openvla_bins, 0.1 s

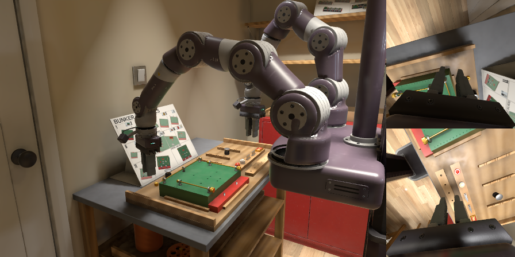R 248 21 1188, 3 97 24, -71 -15 68, 20. L -151 143 964, 3 97 24, -53 -19 83, 28. Base. Camera 494, -3 -97 -24

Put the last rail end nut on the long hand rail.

128 128 129 128 128 128 54 128 128 129 128 128 128 77 132 109 128
